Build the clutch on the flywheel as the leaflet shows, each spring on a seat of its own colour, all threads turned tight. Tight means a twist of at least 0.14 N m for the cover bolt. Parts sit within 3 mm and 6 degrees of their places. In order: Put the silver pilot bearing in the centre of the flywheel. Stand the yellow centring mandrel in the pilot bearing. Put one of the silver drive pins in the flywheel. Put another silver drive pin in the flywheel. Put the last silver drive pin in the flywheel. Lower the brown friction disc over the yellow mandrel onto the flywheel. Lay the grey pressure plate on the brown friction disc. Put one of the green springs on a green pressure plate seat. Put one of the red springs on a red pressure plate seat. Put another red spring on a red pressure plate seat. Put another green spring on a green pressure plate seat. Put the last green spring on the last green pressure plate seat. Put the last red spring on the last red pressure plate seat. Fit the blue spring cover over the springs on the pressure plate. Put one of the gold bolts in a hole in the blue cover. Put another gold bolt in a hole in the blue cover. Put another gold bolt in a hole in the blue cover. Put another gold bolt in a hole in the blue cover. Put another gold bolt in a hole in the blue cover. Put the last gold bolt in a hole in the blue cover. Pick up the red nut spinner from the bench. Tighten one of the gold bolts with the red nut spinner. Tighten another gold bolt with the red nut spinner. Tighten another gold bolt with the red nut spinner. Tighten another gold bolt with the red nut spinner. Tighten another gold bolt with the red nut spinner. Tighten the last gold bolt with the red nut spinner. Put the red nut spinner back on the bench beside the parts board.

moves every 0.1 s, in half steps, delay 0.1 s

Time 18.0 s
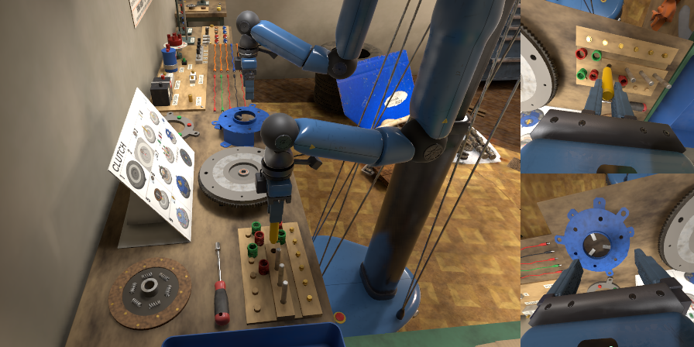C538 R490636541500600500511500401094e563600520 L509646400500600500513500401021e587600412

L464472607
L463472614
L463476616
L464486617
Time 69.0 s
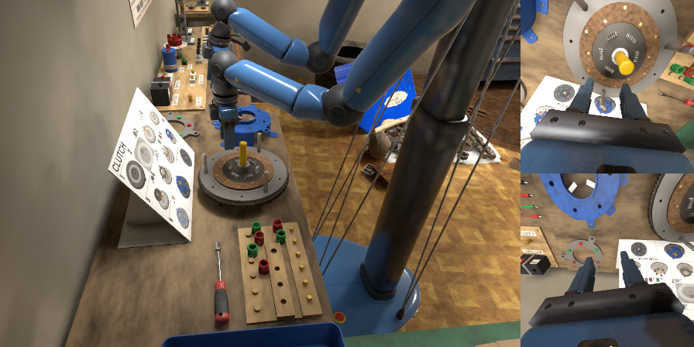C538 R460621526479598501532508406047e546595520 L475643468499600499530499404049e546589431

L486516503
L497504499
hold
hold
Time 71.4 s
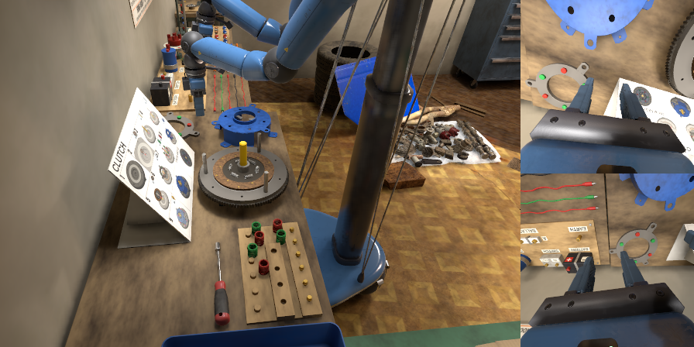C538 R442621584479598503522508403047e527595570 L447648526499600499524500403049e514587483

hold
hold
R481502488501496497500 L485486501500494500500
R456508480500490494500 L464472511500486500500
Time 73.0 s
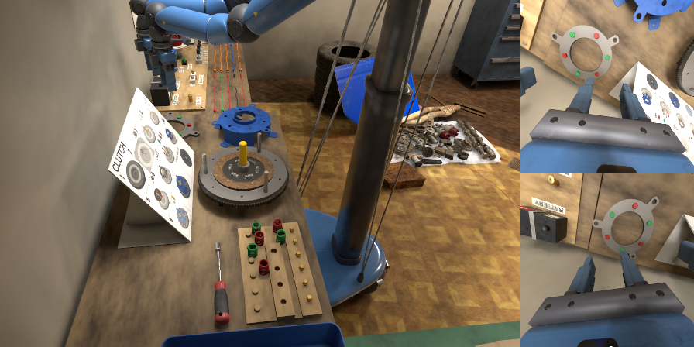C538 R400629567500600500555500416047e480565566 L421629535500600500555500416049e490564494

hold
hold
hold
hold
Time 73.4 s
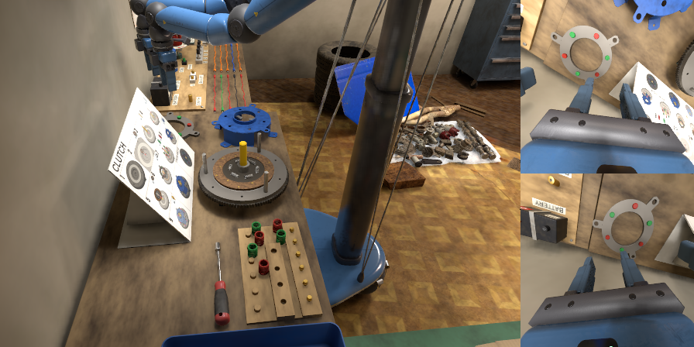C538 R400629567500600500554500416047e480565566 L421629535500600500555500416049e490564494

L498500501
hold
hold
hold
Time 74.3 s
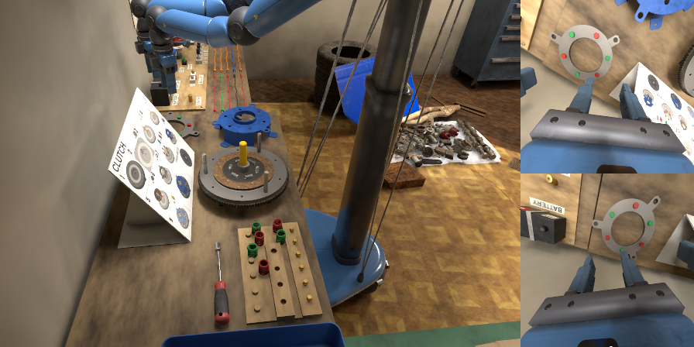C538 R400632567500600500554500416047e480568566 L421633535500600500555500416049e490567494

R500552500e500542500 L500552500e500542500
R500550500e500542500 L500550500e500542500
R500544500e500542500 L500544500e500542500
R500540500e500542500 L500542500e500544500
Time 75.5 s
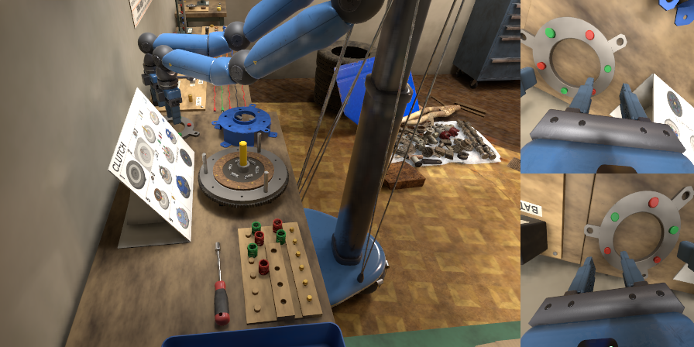C538 R400661567500600500554500416047e480596566 L421661535500600500554500416049e489595494

R502540499e502544499 L502540499e502544499
R500538500e500542500 L502538499e502542499
R500530500e500542500 L500532500e502542499
R500520500e502534499 L500520500e502534499
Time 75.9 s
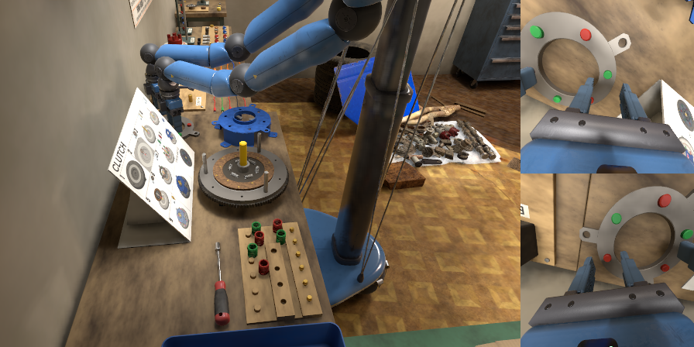C538 R400672567500600500554500416047e480605566 L421672535500600500555500416049e490605494

L500508500
hold
hold
hold
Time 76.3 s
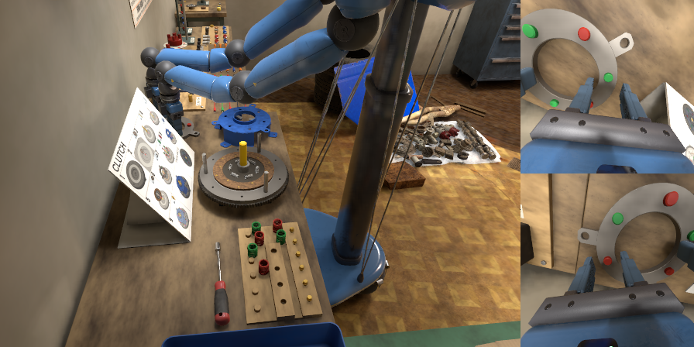C538 R400674567500600500554500416047e480610566 L421674535500600500554500416049e490609494

hold
R503514501 L503514501
R503528501 L503526501
R502532499 L502530499
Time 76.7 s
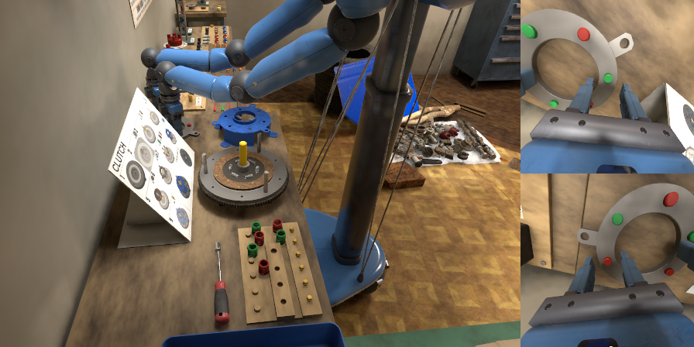C538 R400675567500600500554500416047e480610566 L421675535500600500555500416049e490609494

R500526500 L500528500
R500516500 L500518500
hold
hold
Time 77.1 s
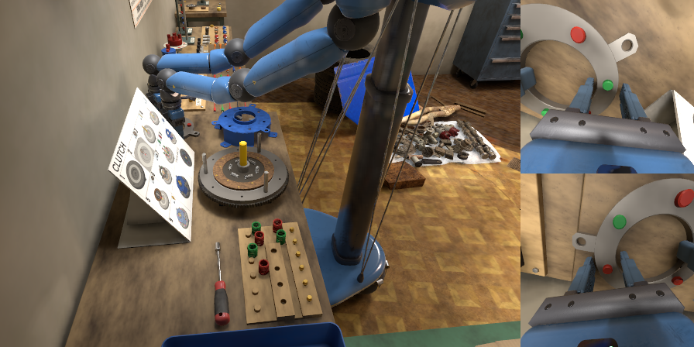C538 R400681567500600500554500416047e479609566 L421681535500600500554500416049e489608495

R502500499500500500473 L502500499500500500471
hold
hold
hold
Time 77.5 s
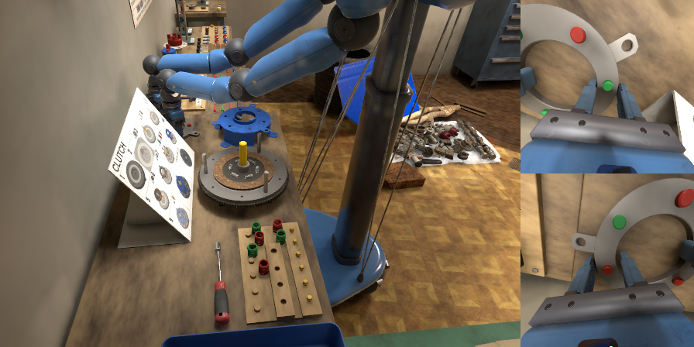C538 R400681567500600500554500416047e479609566 L421681535500600500555500416036e489608495

hold
hold
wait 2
R502496499 L501496497
R502488499e500488500 L501488497e501492497
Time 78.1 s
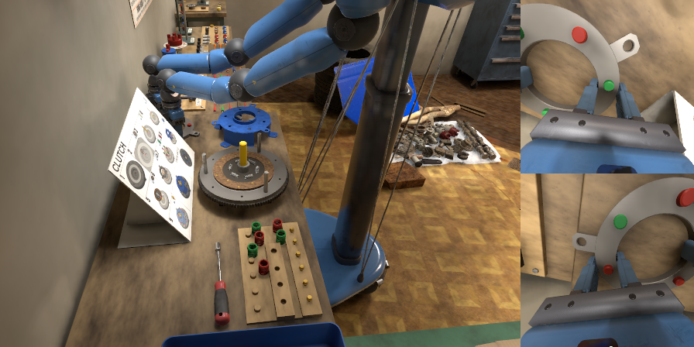C538 R400681567500600500554500416036e479609566 L421681535500600500555500416036e489608495

R502474499e498474501 L502476499e502476499
R500456500e498460501 L500458500e498462501
R500440500e498458501 L500442500501500502500e500460500
R502434499e500460500 L504430499e503464497
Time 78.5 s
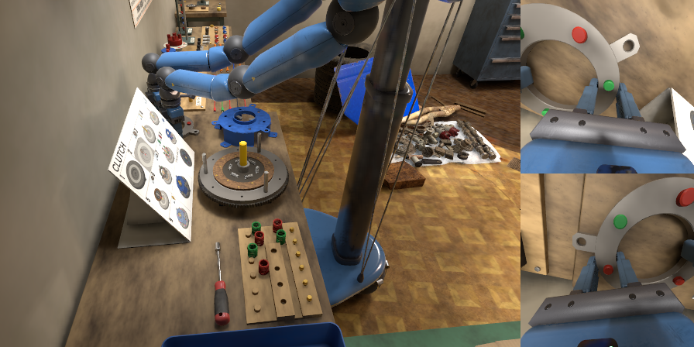C538 R400678567501600500554500416036e480605566 L421678535501600500555500416036e489604494

R504436499e503462501 L504438499e504464499
R501444502e502462499 L502448499e502462499
R500452500e500460500 L502454499e502462499
R500454500e498458501 L502456499e500460500
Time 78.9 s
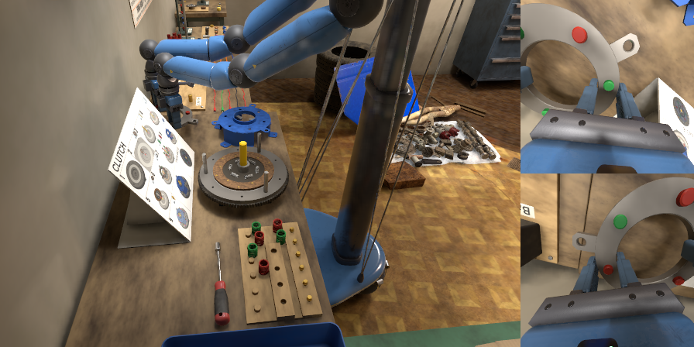C538 R400666567500600500554500416036e480596566 L421666535500600500555500416036e490595494

R503452501e498458501 L502452499e500460500
R504448501e500460500 L504450499e500460500
R504446501e500458500 L504448499e500460500
R504448499e498458501 L504450499e500460500
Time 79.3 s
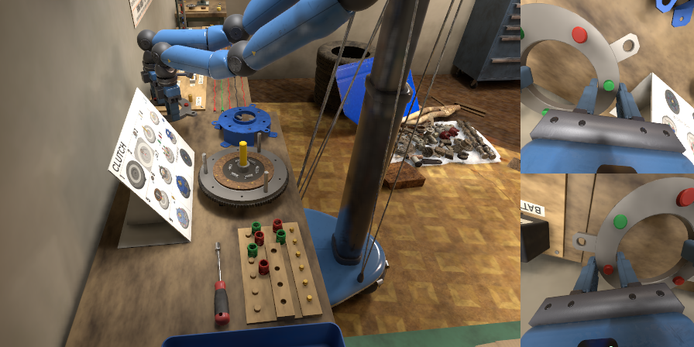C538 R400657567500600500554500416036e480587566 L421658535500600500555500416036e489587494

R502450499e498458501 L504452499e500460500
R502452499e498458501 L502454499e500460500
R502454499e498458501 L502454499e500460500
R504450499e500460500 L504452499e500462500
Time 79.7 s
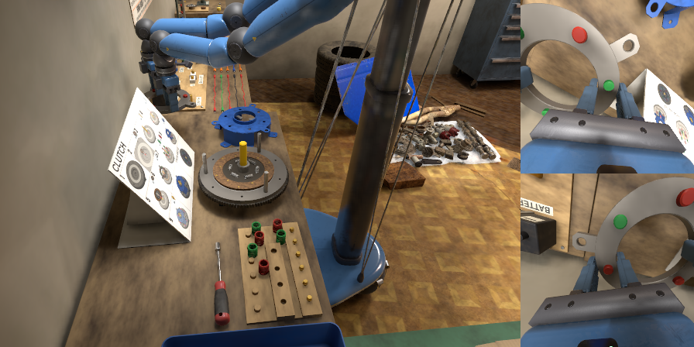C538 R400648567500600500554500416036e480578566 L421649535500600500555500416036e489578494

R504450501e500460500 L504450499e502462499
R504452501e498458501 L504454499e500460500
R504458501e498458501 L504458499e500460500
R504466499e496458501 L504466499e500460500
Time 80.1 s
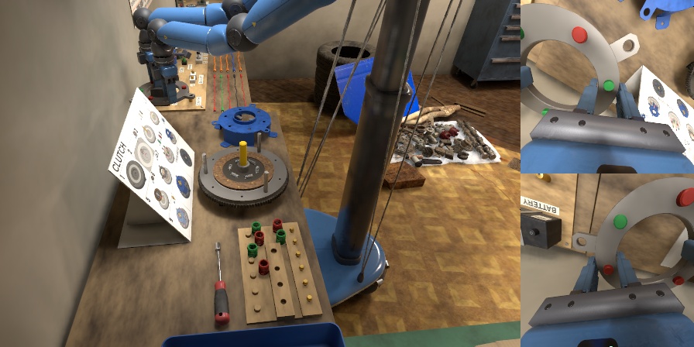C538 R400640567500600500554500416036e480570566 L421640535500600500555500416036e489569494

R504478499e496472499 L504478499e498474501
hold
hold
hold
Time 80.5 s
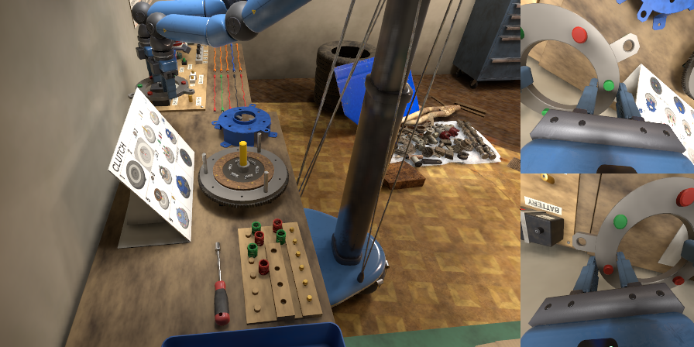C538 R400636567500600500554500416036e479564566 L421637535500600500555500416036e489563494

hold
R504488501
R519488493500504500500 L513490489501506502500
R544486480500512500500 L530488470501514502500
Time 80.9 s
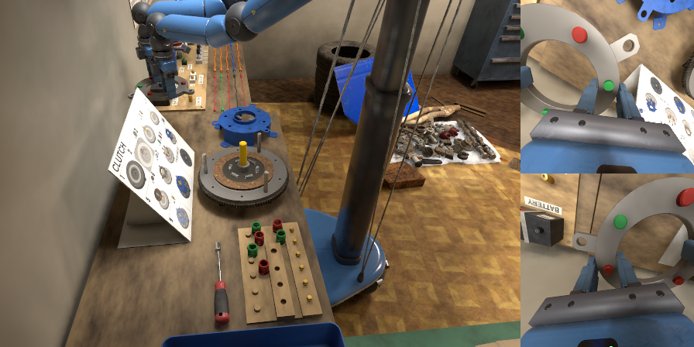C538 R400636567500600500554500416036e480564566 L421636535500600500555500416036e489563494

R570486464500520500500 L548486451500522500500
R589484453500524500500 L558484436500526500500
R599484449501528502500 L563486432501530502500
R599484449500528500500 L561486433499530503500
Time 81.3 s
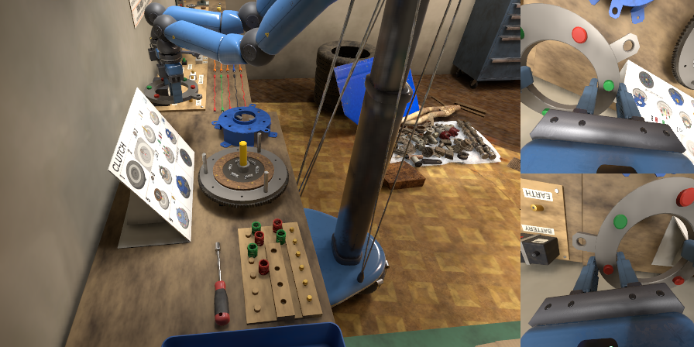C538 R415635559500600500539500408036e493578563 L430635524500600501540501408036e499577486

R597484450500528500500 L560484438498530501500
R595486451500528500500 L556486439497530499500
R596488448500528500500 L556488439497530499500
R597490445500528500500 L556490439498530501500
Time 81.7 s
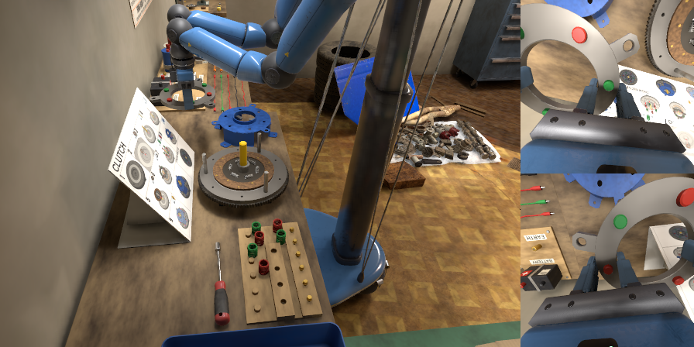C538 R436634547499600500517500401036e512590560 L443634510500600501518501402036e513588476

R597492445500528500500 L557492441498530501500
R599492445499528498500 L557494441498530501500
R592494447499526498500 L553494447498528501500
R576496457499522498500 L544496456498524501500
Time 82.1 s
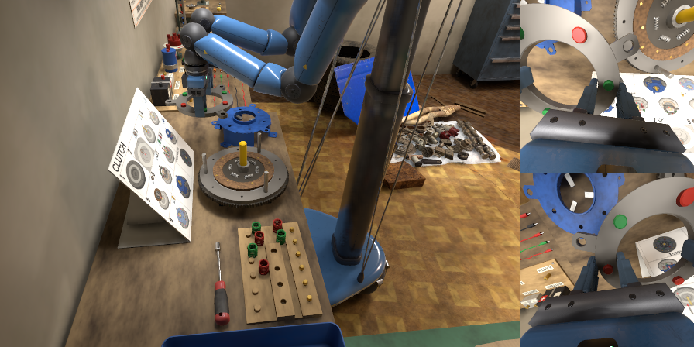C538 R457633535499600500495500400036e529596559 L455634497500600501496501400036e526594468

R550494473500514500500 L528496473498516501500
R522494490 L513496489
hold
R501494504499500498500 L498494501497502499500
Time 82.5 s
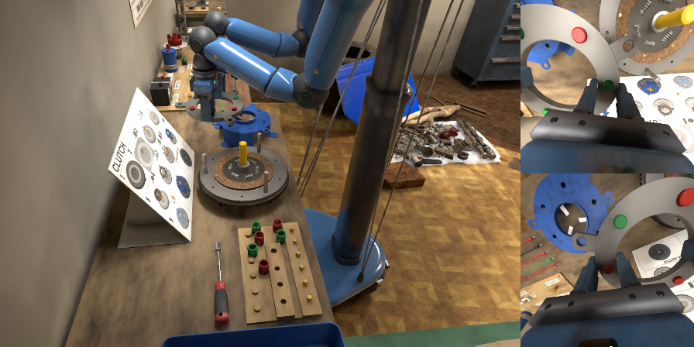C538 R465634530499600500486500401036e537598559 L460634492500600501487501401036e533597465

hold
hold
B499502501
B495508503
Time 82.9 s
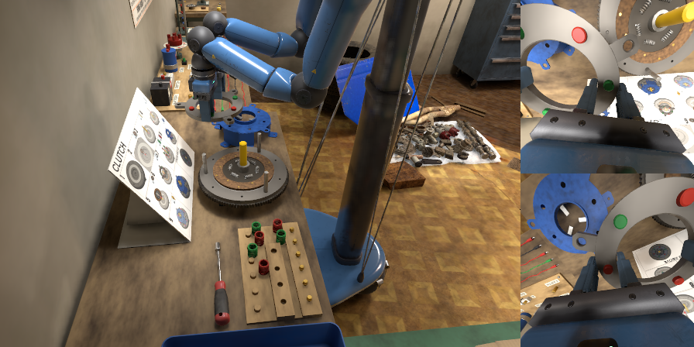C538 R465634530500600500486500401036e537597559 L460634492501600501487501401036e532597465

B489516507
B484525511
B479531514
B476536515
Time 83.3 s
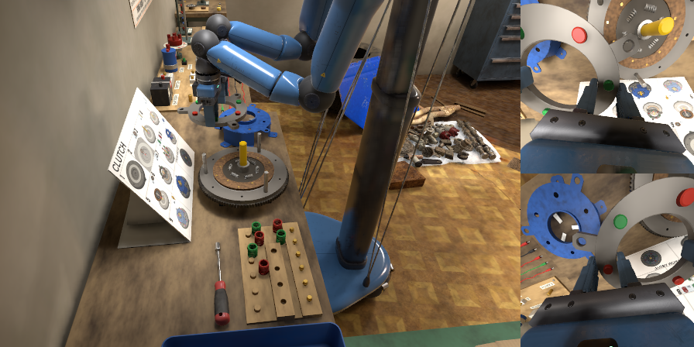C538 R469634521500600499488499401036e540598552 L465634483501600500489500401036e537597458

B475538516
B476538516
B477535515
B480530513
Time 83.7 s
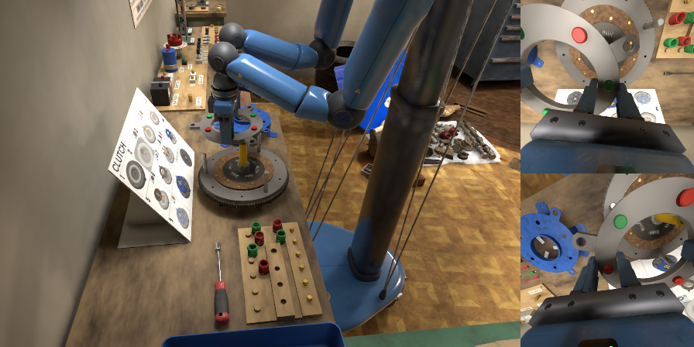C538 R481634497500600500493500400036e549597534 L479634459500600501494501400036e551597440

B484524511
B489517508
B494509504
hold
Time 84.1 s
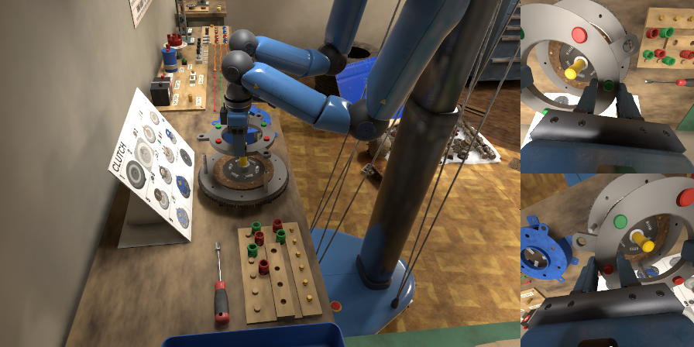C538 R489634485500600500496500400036e556597522 L487634447500600501497501400036e561597428

hold
hold
hold
hold
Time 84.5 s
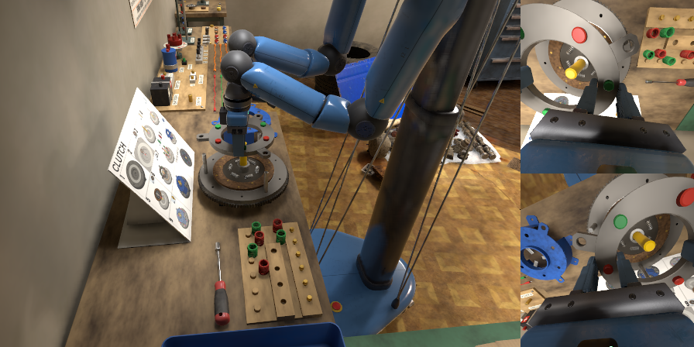C538 R488634486500600499496499400036e556597522 L486634448501600500497500400036e561597427

hold
hold
hold
hold
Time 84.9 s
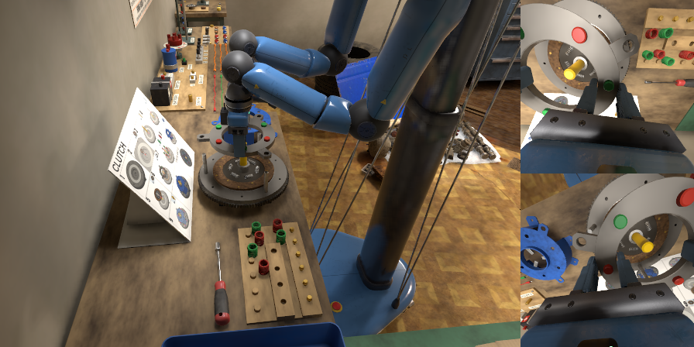C538 R488634485500600500496500400036e556597522 L487634447500600501497501400036e561597427

hold
R503508501 L503508501500500500500
R505522496 L505524496
R505530496 L505532496
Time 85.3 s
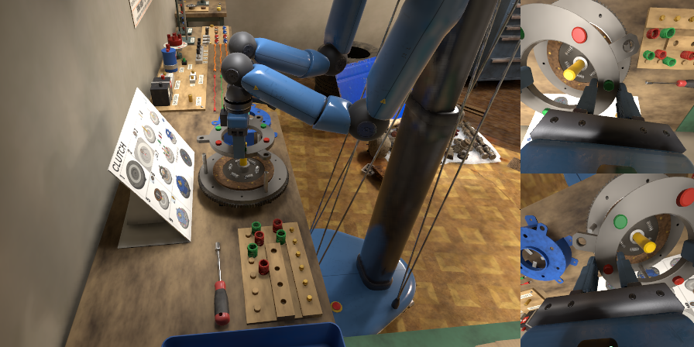C538 R488636485500600500497500400036e556598522 L487636447501600501498501400036e562597427

R504530499 L503530497
R504522499 L502522499
R503512501 L501512502
L501502502
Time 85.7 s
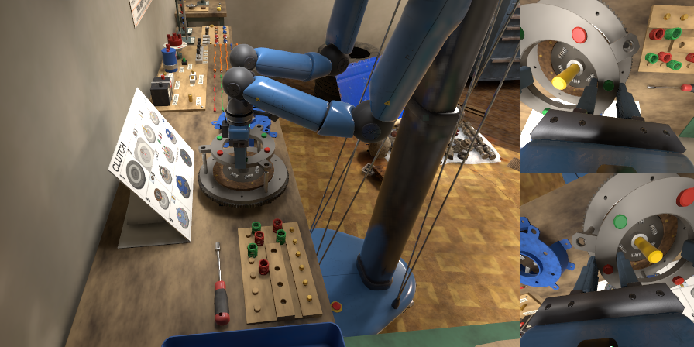C538 R489643484500600500497500400036e558598523 L487643446501600501497501400036e564597427

hold
R503492501
hold
hold
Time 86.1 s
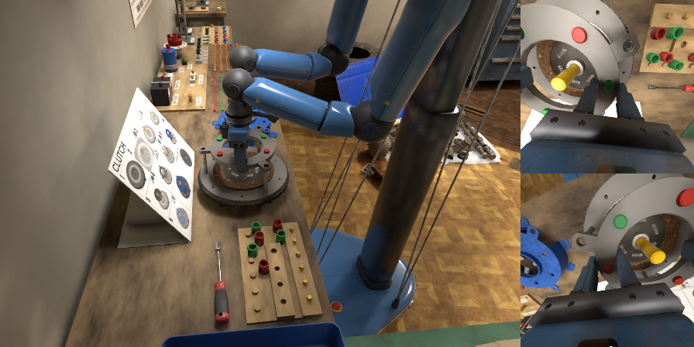C538 R488644485500600500497500400036e558598523 L487644447501600501497501400036e564597426

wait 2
R502494499 L502494499
R504496499499500503500 L504496499499500503500
R506500498499500504500 L504498499499500504500
R506500498 L504502499
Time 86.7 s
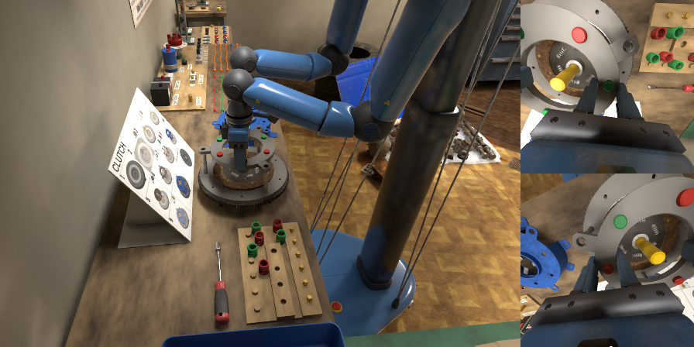C538 R488644485500600500497500400036e558598523 L487644446500600501497501400036e564597426

R504502499 L502502499
R502502499 L502502499
R503502501 L503502501
R503502501 L503502501
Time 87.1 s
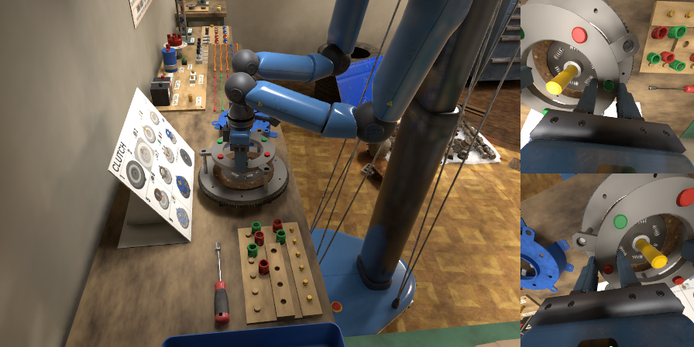C538 R489646484498600500496500400036e559598523 L488646446499600501497501400036e565597426

R503500501 L503500501
hold
hold
hold
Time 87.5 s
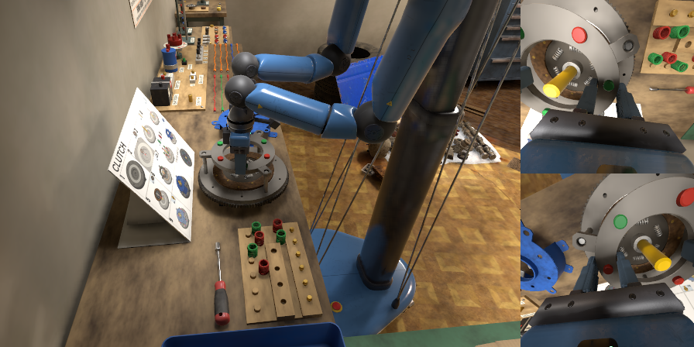C538 R489648484499600500497500400036e559598523 L487648446499600501498501400036e566597426

hold
R504492499
R506490498 L504490499
L506490500
R504492501
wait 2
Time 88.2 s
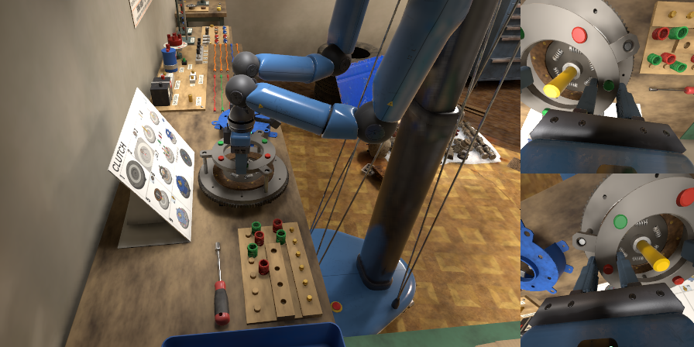C538 R489648484499600500497500400036e560598523 L488648446499600501498501400036e566597426

R501506502 L501506502
R501520502 L501520502
R503528501 L501528502
R502530499 L502532499
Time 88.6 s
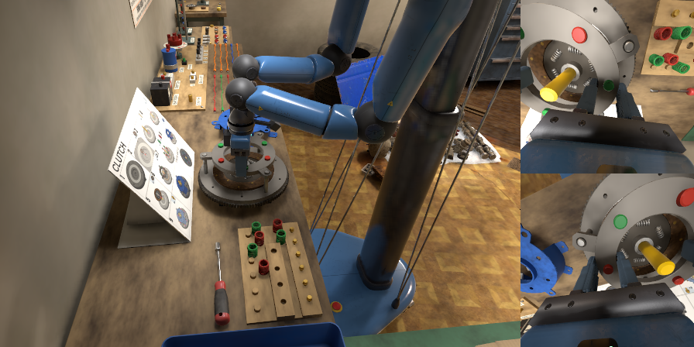C538 R489651484499600500497500400036e560598524 L488651446499600501498501400036e566597426

R502532499 L502532499
R502530499 L502530499
R503522501 L503522501
R503512501 L503512501
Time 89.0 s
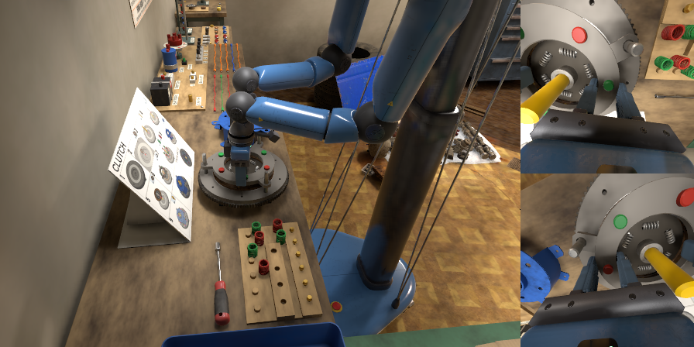C538 R489659484499600500496500400036e560598524 L488660446499600501497501400036e566597426

R504502501 L503502501
hold
hold
hold
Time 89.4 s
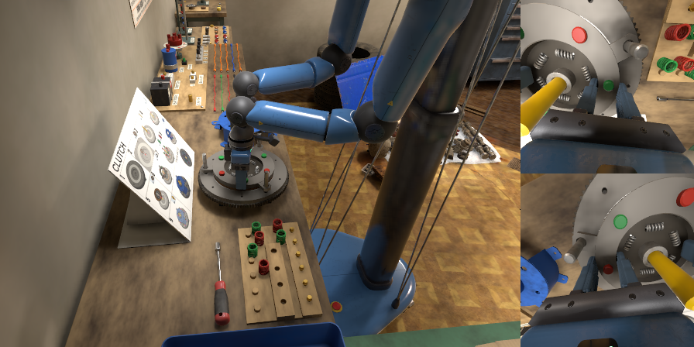C538 R489662484498600500496500400036e560598523 L488662446499600501497501400036e566597426

R502492499 L502494499
hold
hold
hold
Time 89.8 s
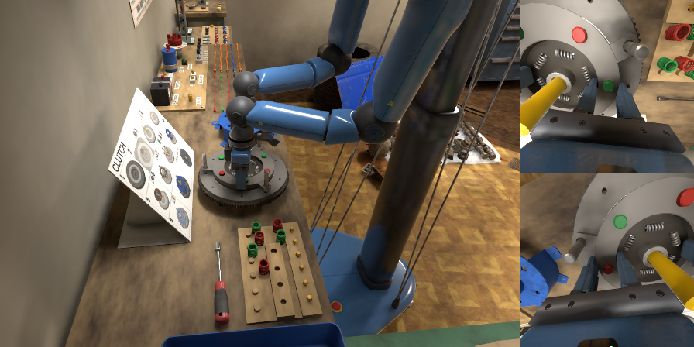C538 R489662484498600500496500400036e560598524 L488662446499600501497501400036e566598426

R500500500500500500510 L500498500500500500510
R500500500500500500506 L500498500500500500506
hold
hold
hold
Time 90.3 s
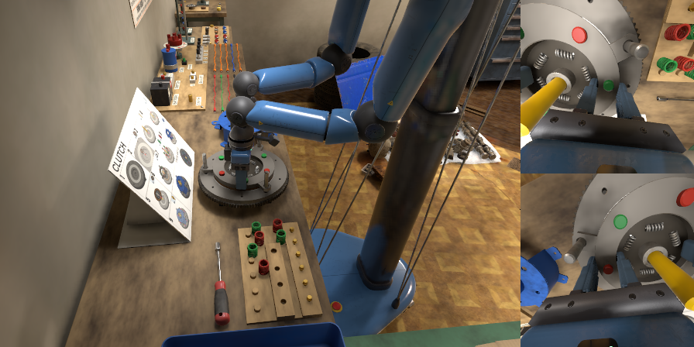C538 R489662484498600500496500400036e559598523 L488662446499600501497501400036e565597426

R503500501 L503500501
hold
hold
hold
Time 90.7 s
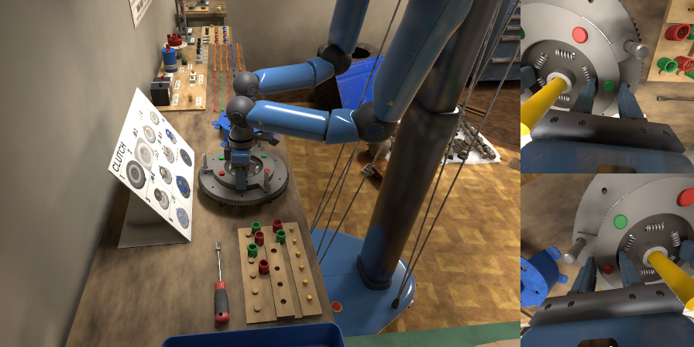C538 R489662484498600500496500400042e560598523 L488662446499600501497501400042e566597426

hold
hold
R500498500
R498498501 L497500499
hold
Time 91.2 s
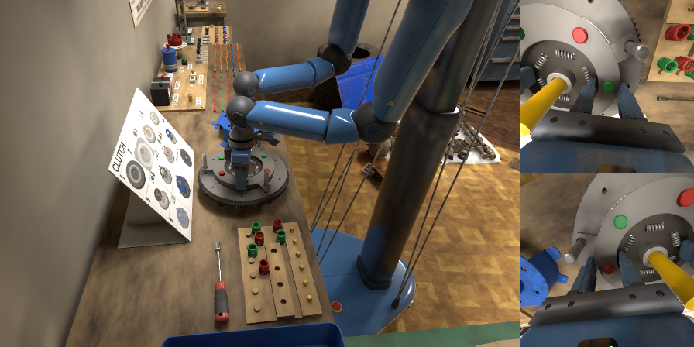C538 R489662484498600500496500400042e560598523 L488662446499600501497501400042e566597426

hold
R500500500
hold
R500498500
R501482502 L501478497500502500500
R502462506 L504454494500506500492
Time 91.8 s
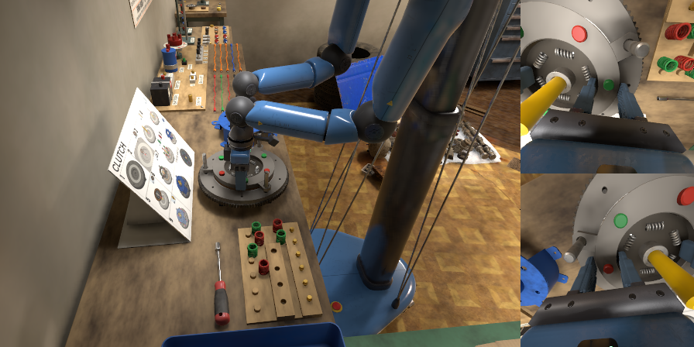C538 R489661485498600500496500400042e559598523 L487661446499600501497501400042e565597426

R501460532 L508458482500516500500
R498470565 L514480467500530500500
R496476595 L519496453500544500500
R496476617499500498500 L522504443500552500500
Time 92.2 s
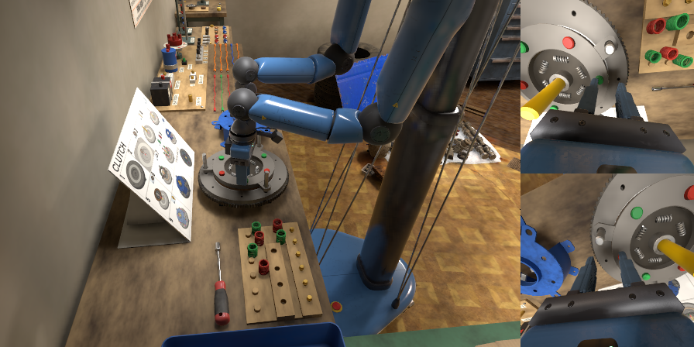C538 R488654492498600500496499400042e562598526 L489654442499600501484501401034e568598425

R495476625 L524514438497556499500
R495476625 L524526436497558499500
R494476624504500499500 L524536436498558501500
R495476621 L522542439498558501500
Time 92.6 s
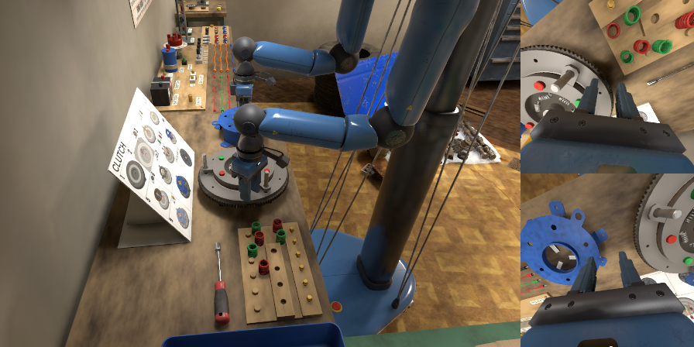C538 R487648522499600498496498400042e566599529 L495659427500600501441501419034e574599423

R496480599 L521540446497550499500
R498486571 L517536458499540498500
R497492539502500499500 L510528475500524500500
L503520490
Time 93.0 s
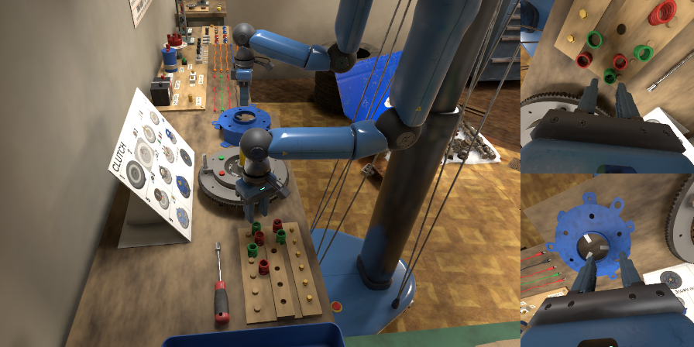C538 R486644541500600499496499400042e565599530 L499667416501600501417501444034e578599422

L501512497498502501500
hold
hold
hold
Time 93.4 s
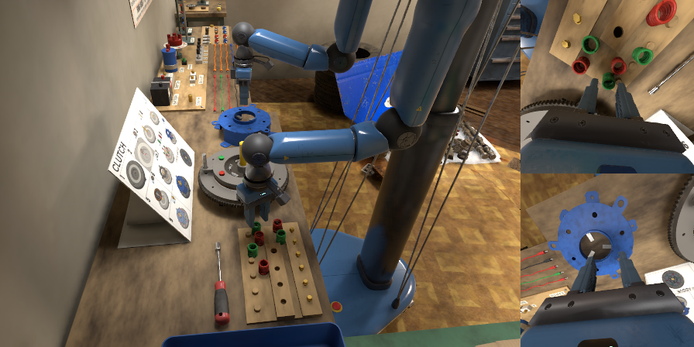C538 R486644541500600500496500400042e564599530 L499669416500600500416500446034e578599422

hold
L500514500
L497528499
L497534499
L500530500
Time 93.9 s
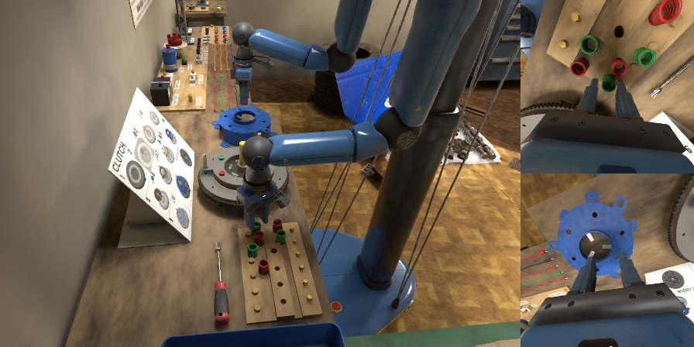C538 R486644541500600500496500400042e564599530 L499673416500600500416500446034e577599422

L500518500
hold
hold
L500498500500500500480
